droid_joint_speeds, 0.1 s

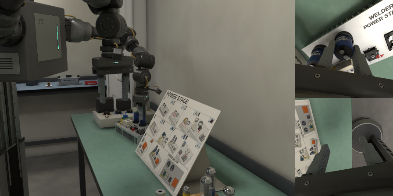R joints 118 40 -116 126 -72 13 48, 440 -267 313, 0 0 -100, -82 -58 0, 60. L joints 84 52 -116 109 -62 -13 -44, 433 371 88, 0 0 -100, -13 -99 0, 34. Torso joints 890. Base. Camera 648 -1158 490, -12 97 -19, 99 12 -1

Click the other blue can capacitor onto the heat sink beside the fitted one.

[-0.01, -0.01, 0.00, -0.01, 0.00, 0.00, 0.00, 0.46, -0.02, -0.01, 0.00, -0.05, 0.02, 0.03, -0.04, 0.59, 0.001, 0.000, 0.000, 0.00]
